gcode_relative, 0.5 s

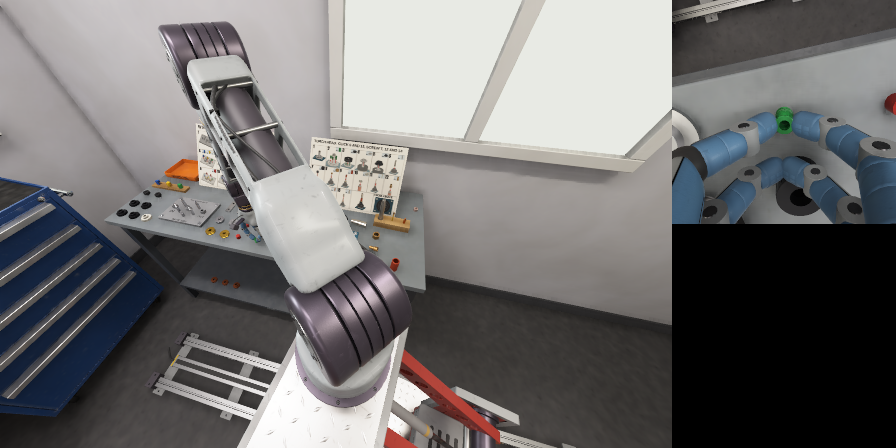R 674 -289 848, 1 -1 -100, 100 -1 1, 8, tips 18 -11 146, 18 13 146, -18 4 146, -18 -7 146. Base. Camera 160 117 1518, 28 -63 -72, -91 -41 0

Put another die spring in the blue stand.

G91 G1 X-90.2 Y-51.8 Z44.3 A0.2 B0.1 C-6.4 S0.0
